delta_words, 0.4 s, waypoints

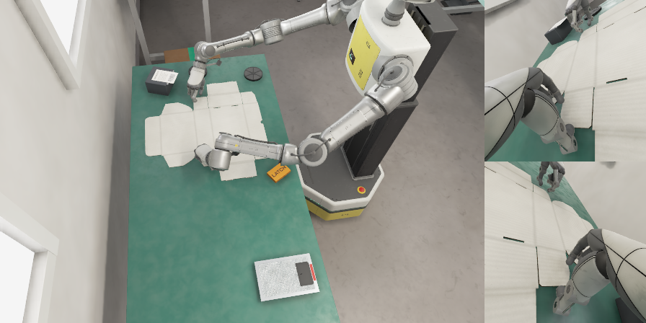R -207 1282 1203, -5 99 -14, -35 -14 -92, 27, tips 15 21 122, 17 80 124, 6 47 80, -11 44 72. L -144 1279 826, -8 99 12, 63 14 -77, 26, tips 15 -21 122, 17 -80 123, 7 -47 80, -11 -44 71. Base. Camera 1296, 1 84 54, 100 -1 0

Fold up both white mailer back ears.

R down 12 tipaway 0 close 1t500500501i500500500m500500500r499500500 L down 14 tipaway 0 close 1t500500500i500500500m500500500r500500500 B500500500
